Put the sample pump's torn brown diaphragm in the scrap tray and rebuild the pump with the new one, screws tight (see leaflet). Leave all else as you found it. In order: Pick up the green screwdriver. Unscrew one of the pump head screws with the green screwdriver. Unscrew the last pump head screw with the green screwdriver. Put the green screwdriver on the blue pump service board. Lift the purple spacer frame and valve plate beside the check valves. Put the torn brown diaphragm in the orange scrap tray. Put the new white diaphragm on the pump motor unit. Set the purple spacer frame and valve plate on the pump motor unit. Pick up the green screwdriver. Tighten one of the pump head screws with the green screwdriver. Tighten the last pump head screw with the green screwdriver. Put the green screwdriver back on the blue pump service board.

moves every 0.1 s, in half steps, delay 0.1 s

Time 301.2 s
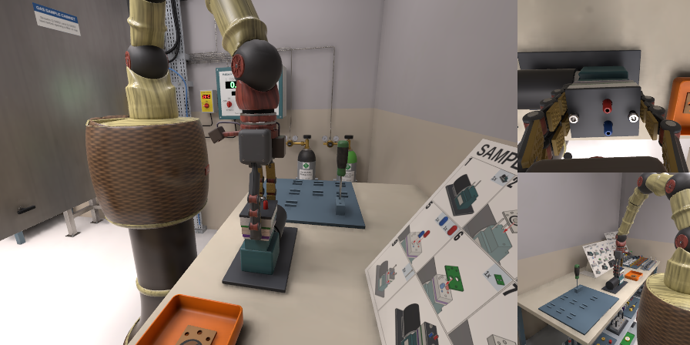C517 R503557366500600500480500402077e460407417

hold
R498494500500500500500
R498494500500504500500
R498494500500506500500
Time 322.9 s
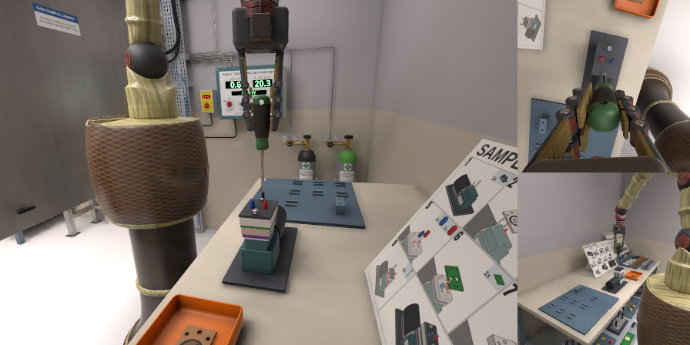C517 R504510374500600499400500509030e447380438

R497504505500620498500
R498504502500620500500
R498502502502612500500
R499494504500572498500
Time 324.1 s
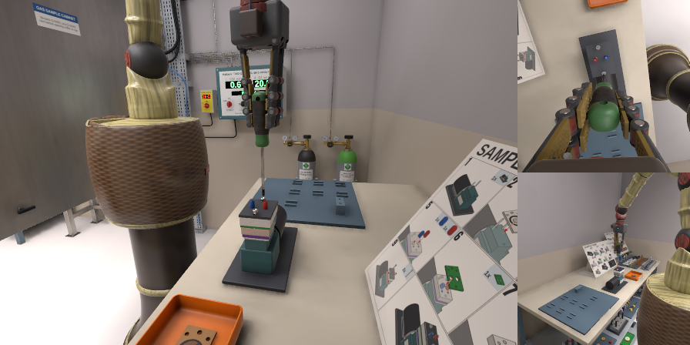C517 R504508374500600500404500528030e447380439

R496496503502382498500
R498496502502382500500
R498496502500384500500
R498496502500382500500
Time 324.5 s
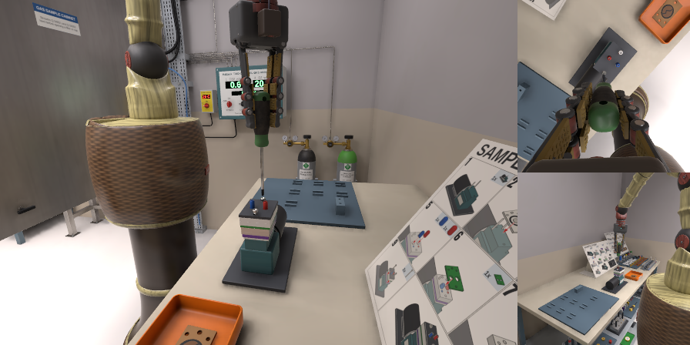C517 R504508374500600500417500445030e447380439

R496496503500382498500
R496496503500382498500
R496496503500382500500
R496496503500382500500
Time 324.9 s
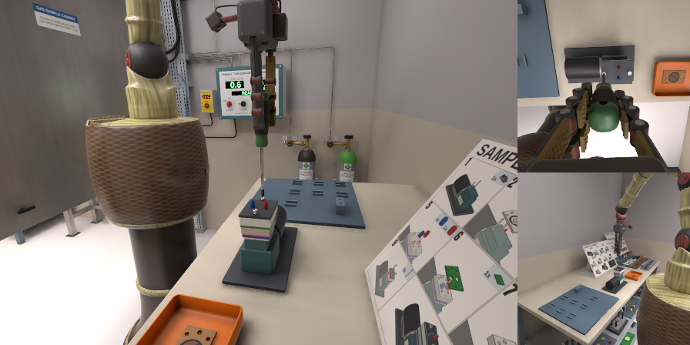C517 R504508374500600500488500401030e446379439

R498496502500384500500
R498496502500384500500
R498496502502382500500
R498496502502382498500
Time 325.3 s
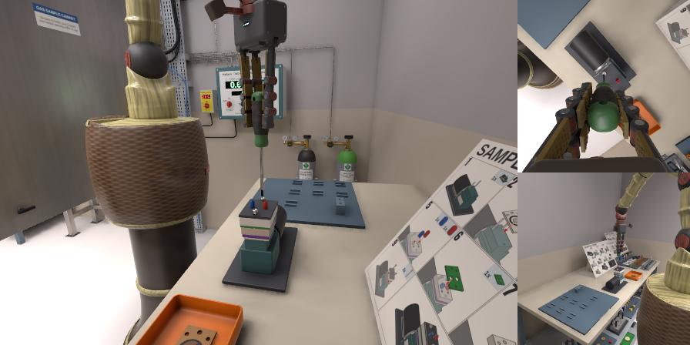C517 R504508374500600500568500427030e447379439

R498496500500382498500
R496494503500382498500
R496496503500390500500
R498506502500430500500
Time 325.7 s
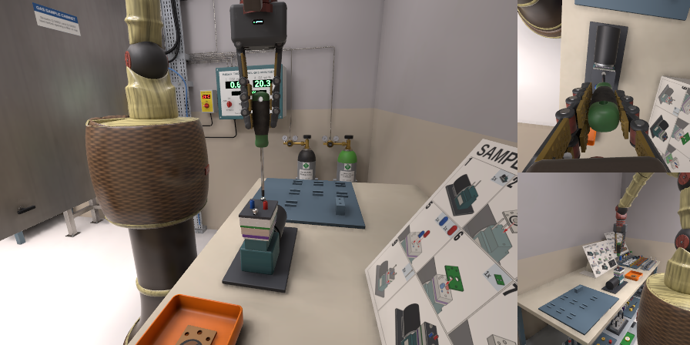C517 R504508374500600500600500505030e446379439

R498514502
hold
hold
R496502503500548500500
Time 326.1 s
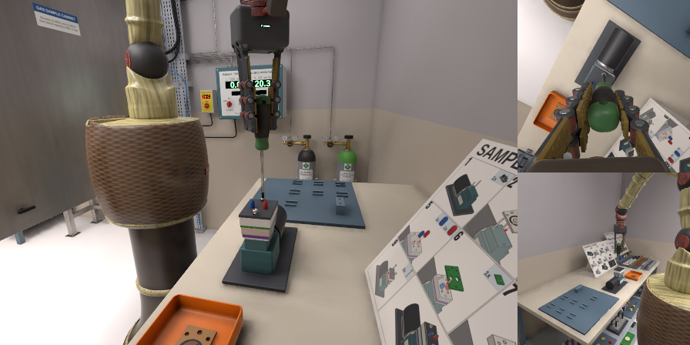C517 R504510374500600500594500535030e447380438

R496504503500596500500
R497504505498618500500
R497504505498620500500
R497504505500620500500
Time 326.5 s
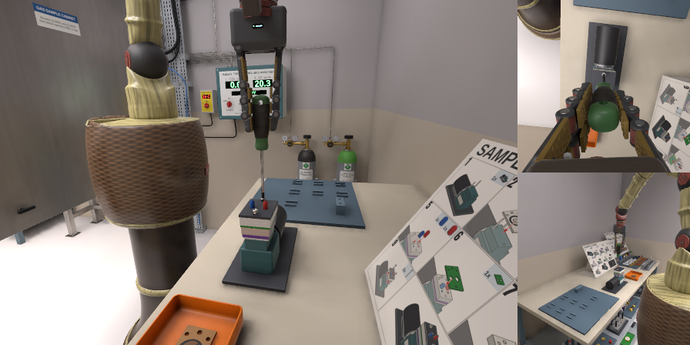C517 R504510374500600500598500481030e447380438

R496504503500620500500
R496504503500620500500
R497504505500620500500
R497504505500620500500
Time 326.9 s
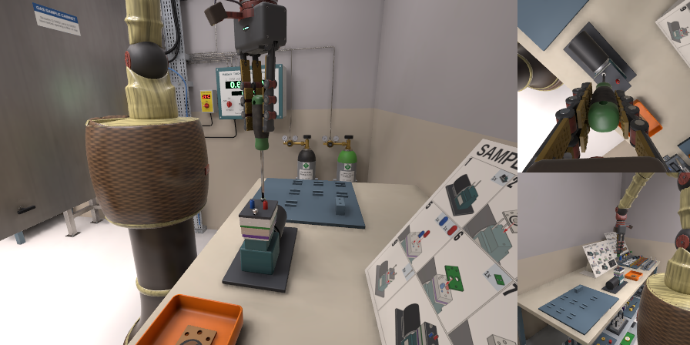C517 R504510374500600500549500413030e447380438

R497504505500620500500
R497504505500620500500
R497504505500620500500
R497504505500620500500
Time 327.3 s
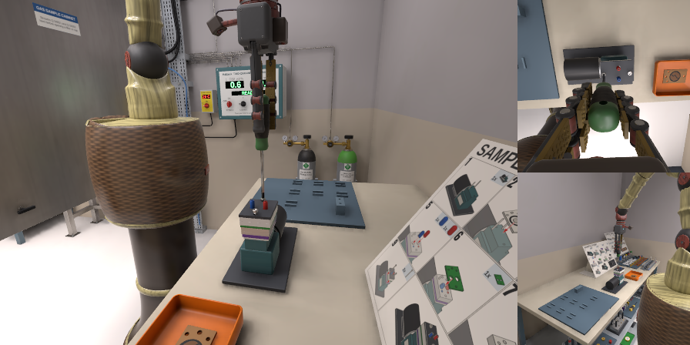C517 R504510374500600500465500406030e447380438

R497504505500620500500
R497504505500620500500
R497504505500620500500
R497504505500620500500
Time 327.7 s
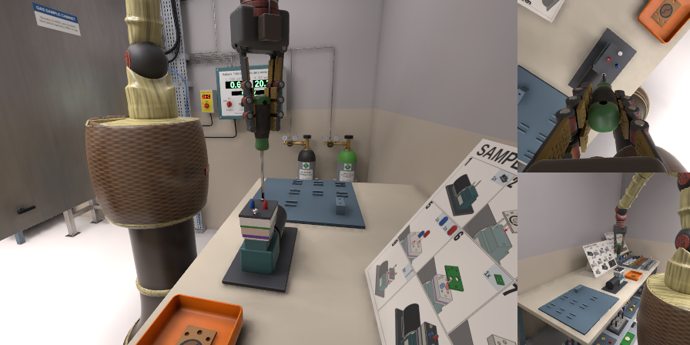C517 R504510374500600500406500466030e447380438

R497504505500620500500
R497504505500620500500
R497504505500620500500
R497504505500620498500
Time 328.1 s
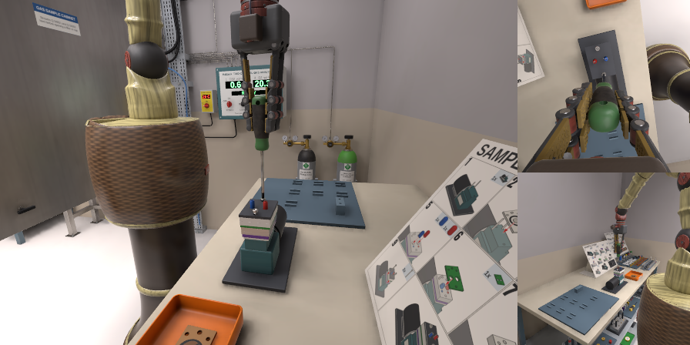C517 R504510374500600500413500550030e448380438

R497502505500612498500
R499494504500572500500
R499486504500520500500
R499484504500458498500
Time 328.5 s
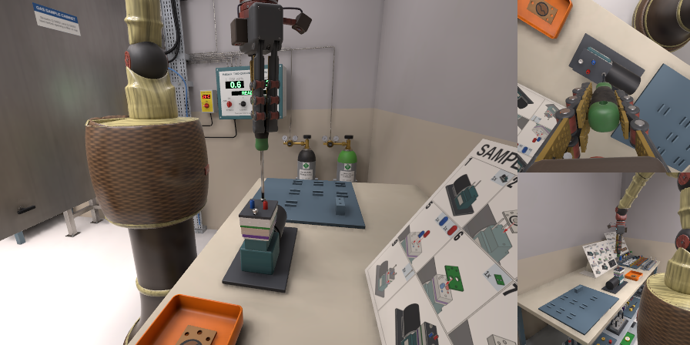C517 R504510374500600500469500595030e447380438

R497488505502410498500
R494494503502388500500
R496496501500382500500
R498498502500382500500
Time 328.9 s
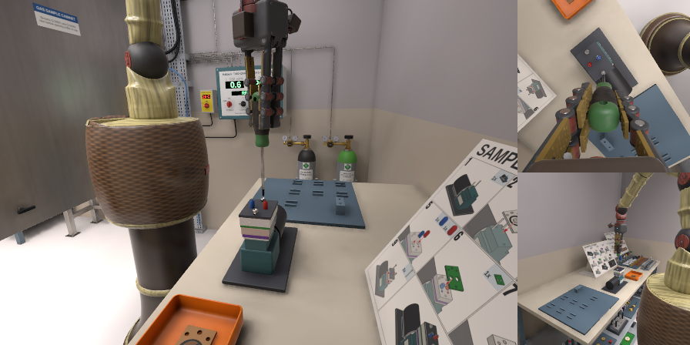C517 R504508374500600500425500566030e447380439

R499498504500382500500
R498496502500382500500
R496494503502382498500
R496494503502384498500
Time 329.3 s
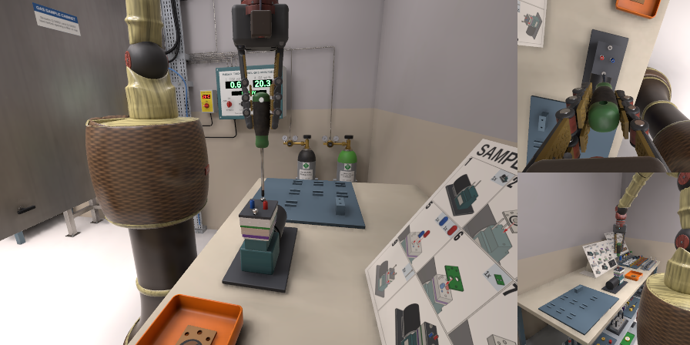C517 R504509374500600500401500485030e447380439

R496496503500384500500
R496498503500382500500
R498498502500382500500
R498496502500382498500
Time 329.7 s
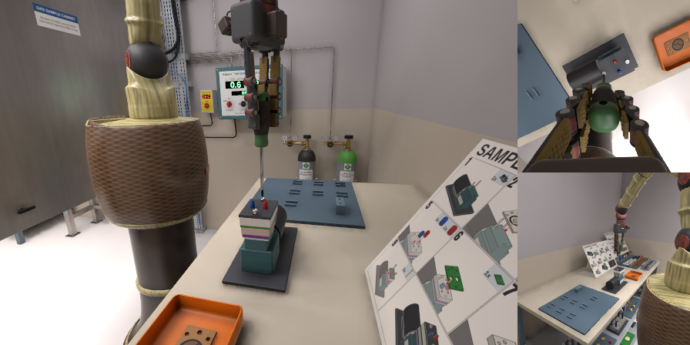C517 R504509374500600500447500415030e447380439

R498494502500382498500
R496494503500382500500
R496496501500382500500
R498498500500382500500
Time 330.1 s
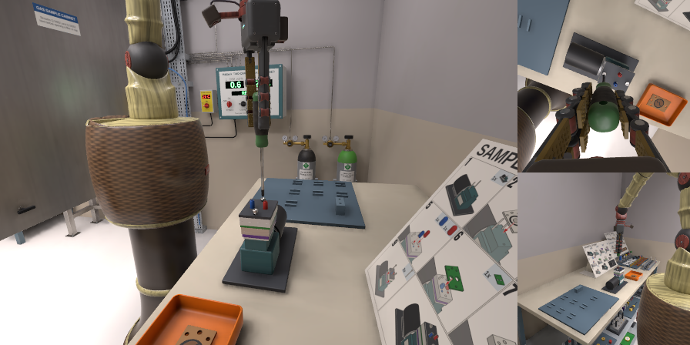C517 R504508374500600500531500405030e447379439

R498496502500382500500
R498496502500382498500
R496496503502384498500
R496496503502384500500
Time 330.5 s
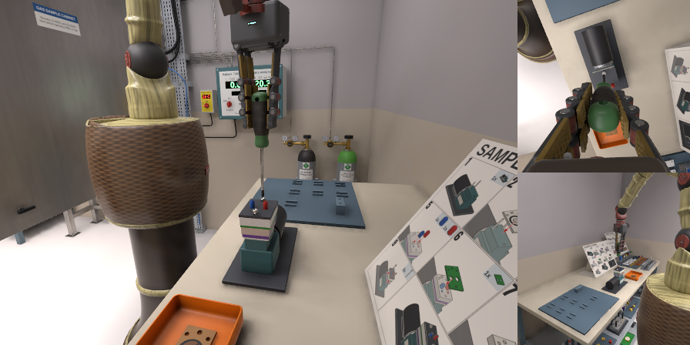C517 R504509374500600500593500463030e447380439

R498496502500390500500
R498504502500430500500
R499512504500474498500
R498510502
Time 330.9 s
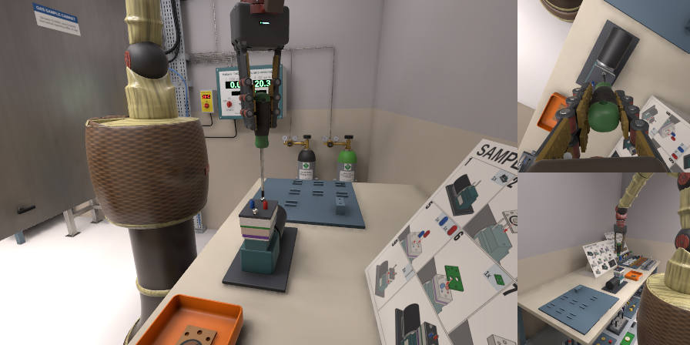C517 R504509374500600500594500534030e447380438

hold
hold
R498502502500548500500
R496502503498596500500
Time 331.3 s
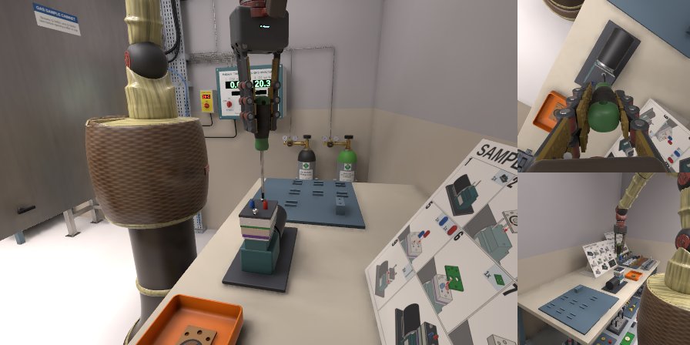C517 R504510374500600500593500536030e447380438

R497502505498618500500
R497502505498620500500
R496502503500620500500
R496502503500620500500
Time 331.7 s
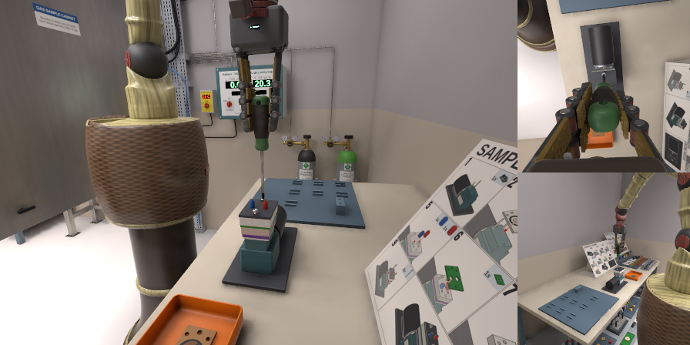C517 R504510374500600500592500461030e447380438

R496502503500620500500
R497502505498620500500
R497502505498620500500
R497502505500620500500
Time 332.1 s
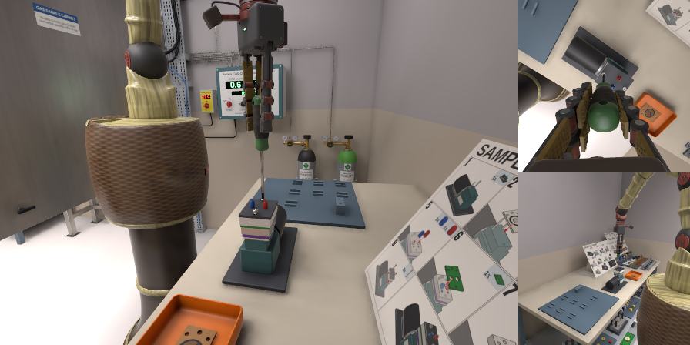C517 R504510374500600500529500404030e447380438

R496502503500620500500
R497502505500620500500
R497502505500620500500
R497502505500620500500
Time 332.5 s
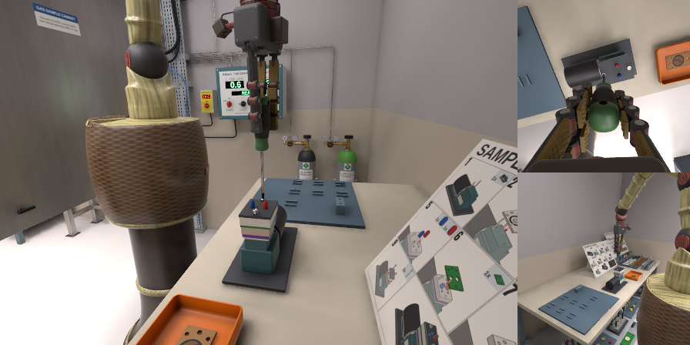C517 R504510374500600500446500416030e447380438

R497502505500620500500
R497502505500620500500
R497504505500620500500
R499504504500620500500
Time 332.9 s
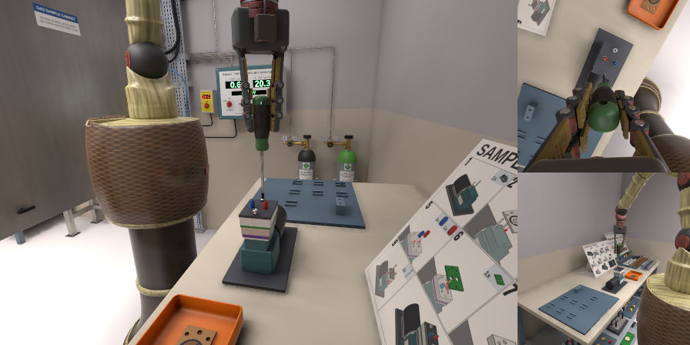C517 R504510374500600499401500487030e447380438

R499504504500620500500
R497504505500620498500
R496504503500620498500
R496502503500612498500
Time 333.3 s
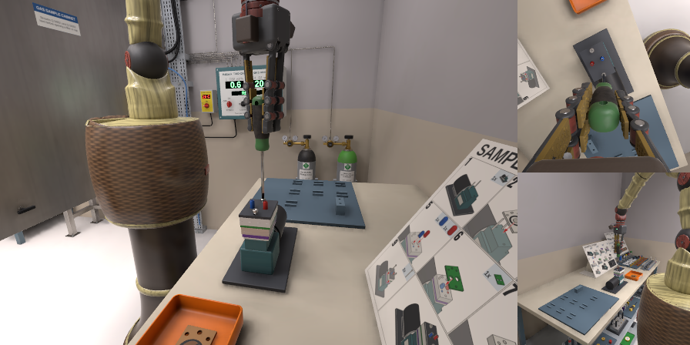C517 R504510374499600500426500568030e448380438

R499494504500572500500
R499486504500520500500
R499484504500458498500
R497488505500410498500
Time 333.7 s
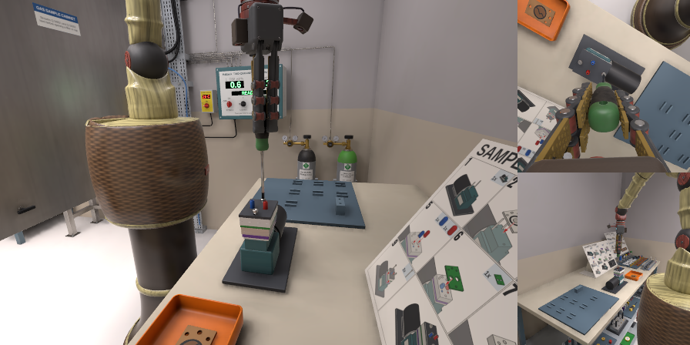C517 R504510374499600500469500595030e447380438

R494494503500388500500
R496496503502382500500
R498496502502382500500
R498496502500382500500
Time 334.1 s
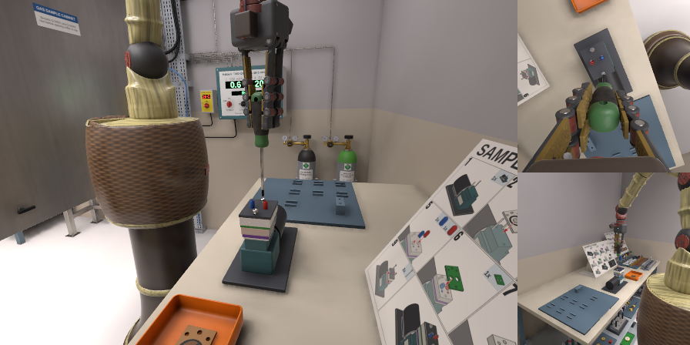C517 R504509374500600500412500548030e447380439

R498496502500382498500
R496496503500382498500
R496496503500384500500
R496496503500384500500
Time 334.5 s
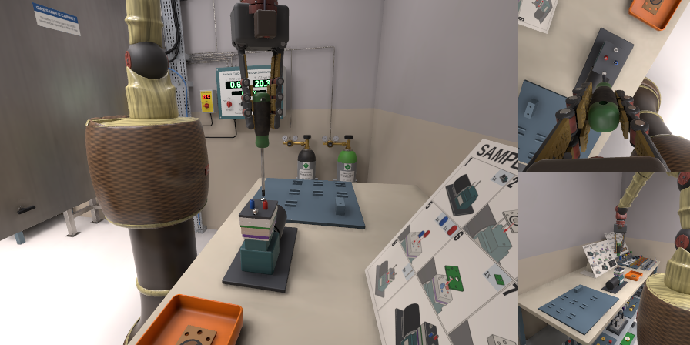C517 R504509374500600500407500464030e447379439

R498496502500382500500
R498496502500382500500
R496496503500382500500
R496496503502382500500
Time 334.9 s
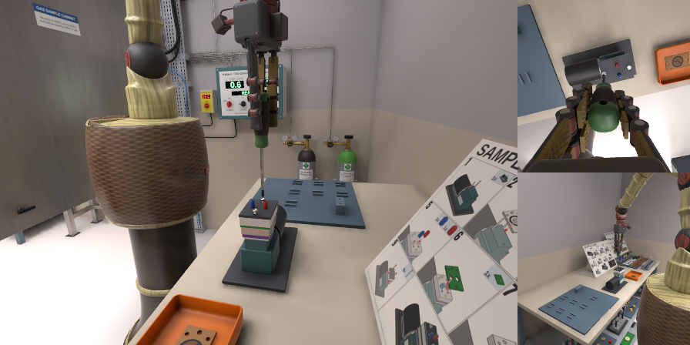C517 R504509374500600500467500406030e447380439

R496496503502382500500
R498496500500382498500
R498496500500382498500
R496496503500382500500
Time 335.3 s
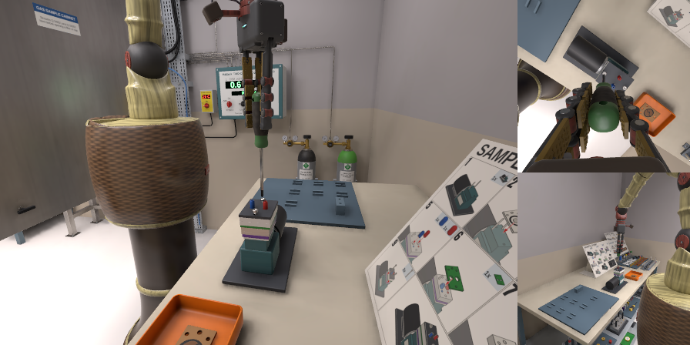C517 R504509374500600500551500414030e447380438

R498496502500382500500
R498496502500382498500
R498496502500384498500
R496498503500392500500
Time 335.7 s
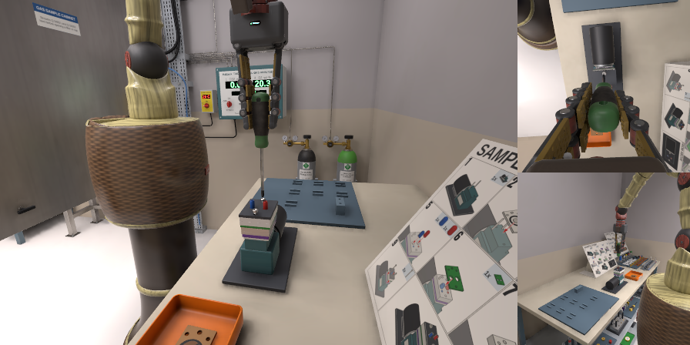C517 R504509374500600500599500484030e447380438

R498504502500430500500
R498512502
R498510502500496500500
hold
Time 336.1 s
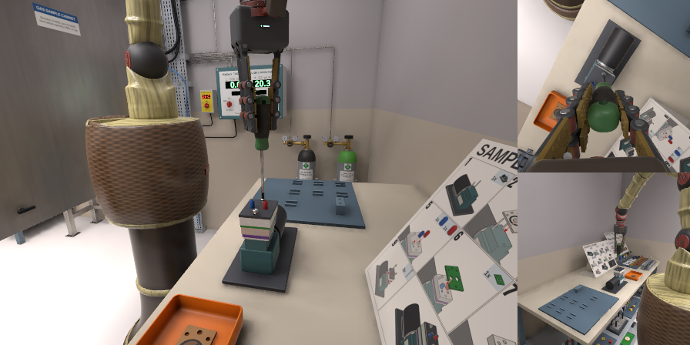C517 R504510374500600500594500535030e447380438

hold
R496502503500548500500
R494502503500598500500
R495502505498618500500
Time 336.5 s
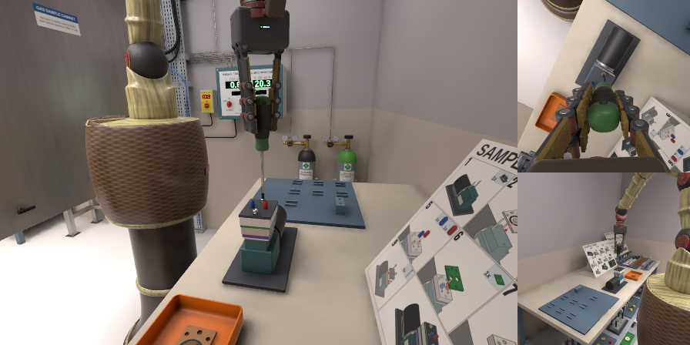C517 R504510374500600500597500524030e448381437

R495502505498620500500
R495502505500620500500
R495502505500620500500
R495502505500620502500
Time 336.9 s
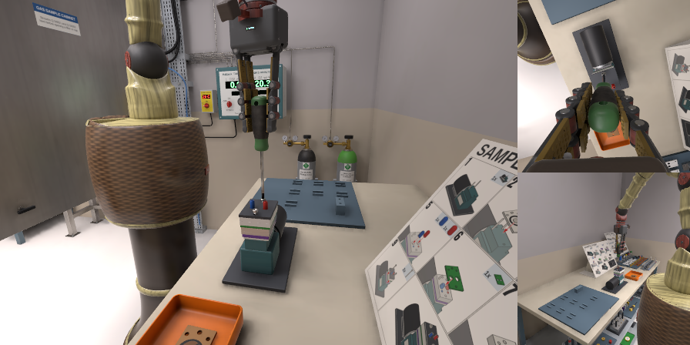C517 R504510374501600500581499442030e447380438

R495502505500620502500
R495502507500620502500
R495502507500620500500
R495502507500620500500
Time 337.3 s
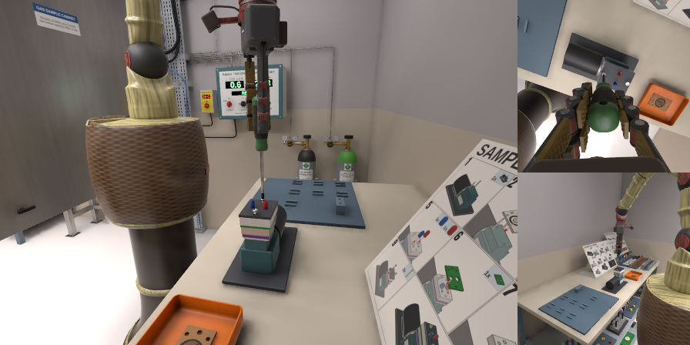C517 R504510374500600499508499400030e447380438

R497502507502620502500
R497502507502620502500
R497502507502620502500
R497502507502620500500
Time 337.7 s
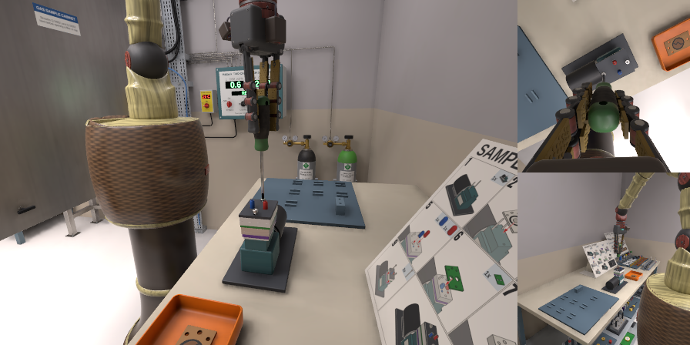C517 R504510374500600499429499430030e447380439

R497502507502620500500
R499502506502620500500
R499502504502620500500
R499502504502620500500
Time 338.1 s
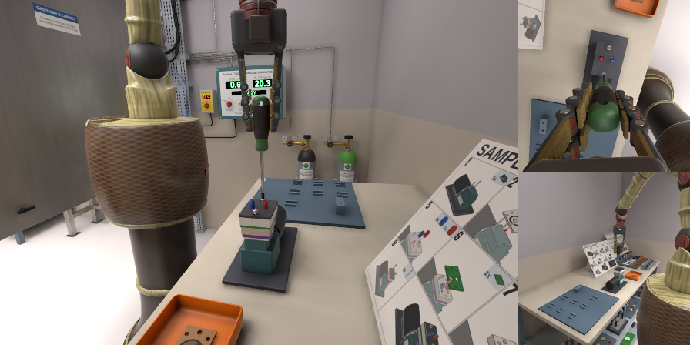C517 R504510374500600499400500509030e447380439

R499502504502620500500
R499502504500620500500
R499502504500612500500
R497494505502570498500
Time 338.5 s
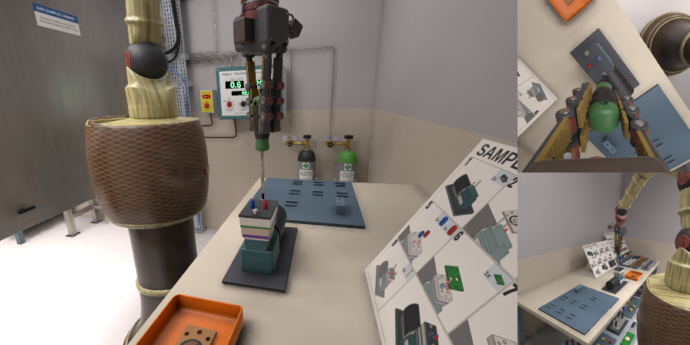C517 R504510374500600499443500582030e448380438

R497486505502520498500
R497484505502458500500
R497488505502410500500
R497494505500388498500
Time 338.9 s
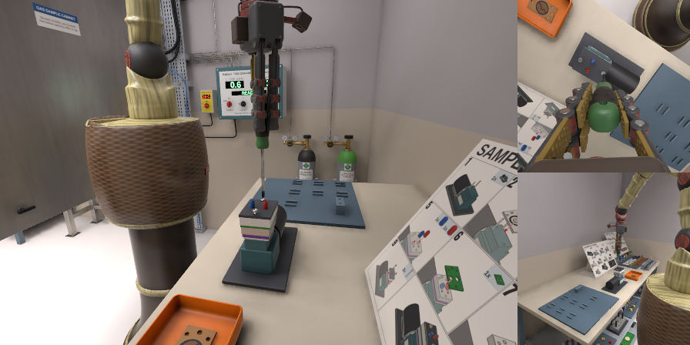C517 R504509374500600500458500591030e447380439

R497496505500382498500
R496496503500382500500
R496496503500382500500
R496496503500382500500
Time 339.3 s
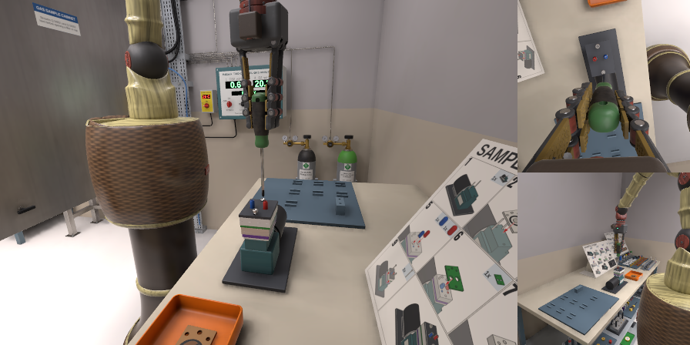C517 R504509375500600500404500528030e447379439

R496496503500382500500
R496496503502382500500
R496496501502384500500
R496496501500384500500
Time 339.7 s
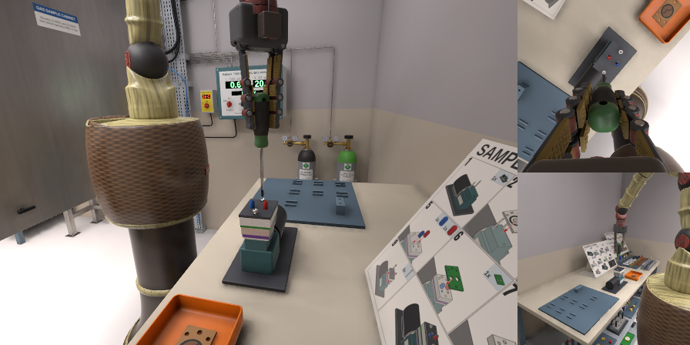C517 R504509375500600500417500445030e447379439

R496496501500382498500
R496496503500382498500
R496496501500382500500
R498496500500382500500
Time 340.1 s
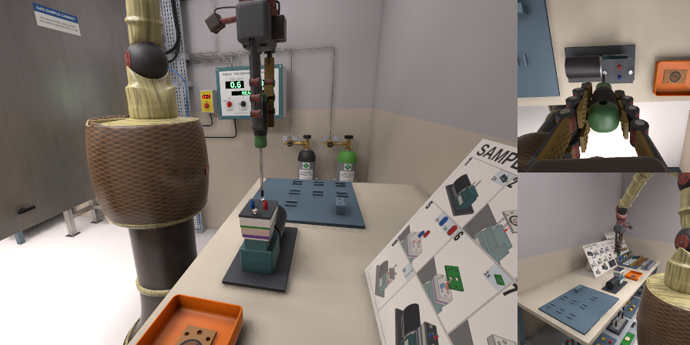C517 R503509374500600500488500401030e446379439

R500496500500382500500
R498496500500382498500
R498496502500382498500
R498496502500382500500
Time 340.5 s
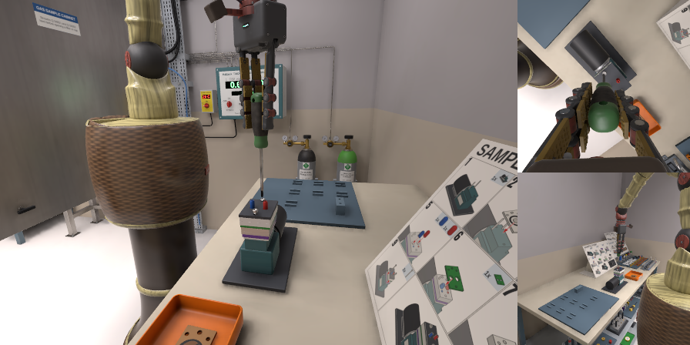C517 R504509374500600500568500427030e447379439

R498496502500382500500
R500496502502384500500
R498496502502392500500
R498504502500430498500
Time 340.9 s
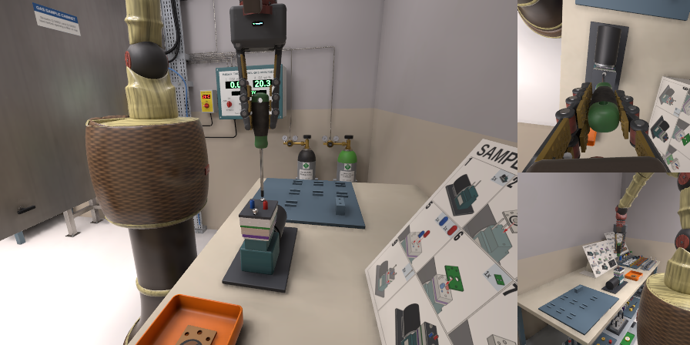C517 R504509374500600500600500505030e447380438

R496512503
R496510503500496500500
hold
hold
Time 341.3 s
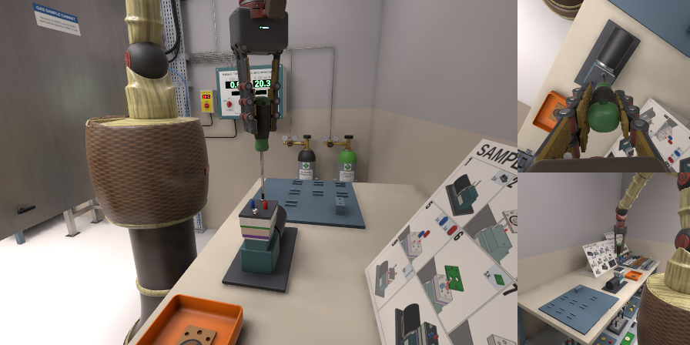C517 R504510374500600500594500535030e447380438

R497502505500544500500
R497502505500590500500
R495502505500610500500
R495502505500610500500
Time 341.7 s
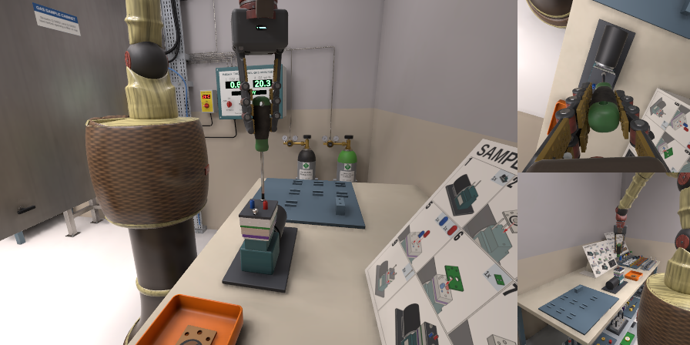C517 R504510374500600500600500505030e447380438

R495502505500610502500
R497502505500610502500
R497502505500612502500
R495502505500612500500
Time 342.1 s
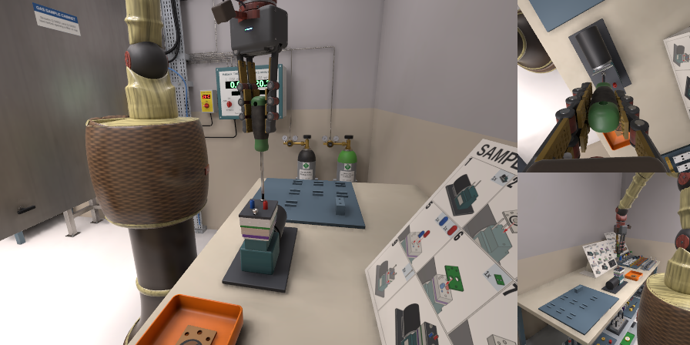C517 R504510374500600499574499432030e447380438

R495502505502610500500
R495502505502610500500
R497502507502612502500
R497502507500612502500
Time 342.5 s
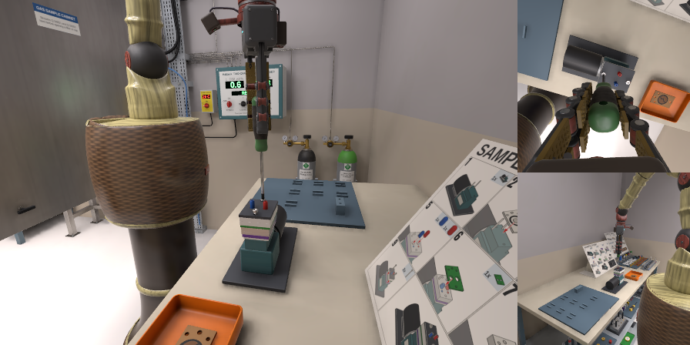C517 R504510374501600499502499400030e447380438

R497502507500610502500
R497502507502610500500
R497502507502610500500
R497502507502610500500
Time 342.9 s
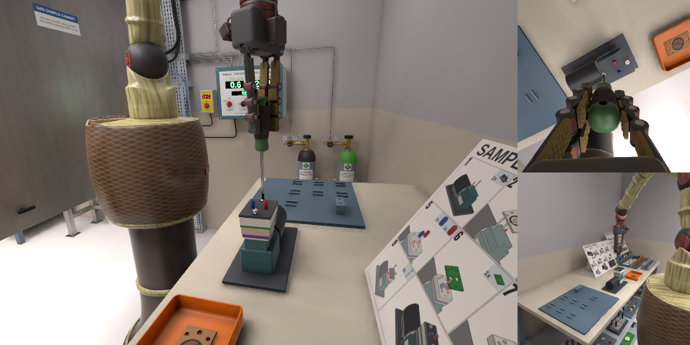C517 R504511374500600499430499429030e447380438

R499502506502612500500
R499502506502612500500
R499502504502610500500
R499502504502602500500
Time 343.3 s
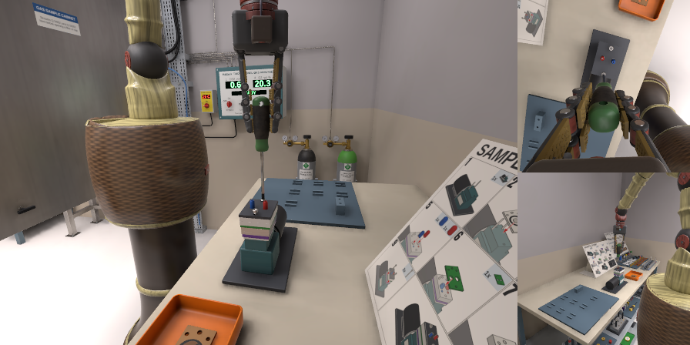C517 R504511374500600499400500502030e447380438

R499502504502566498500
R497502507502528498500
hold
hold
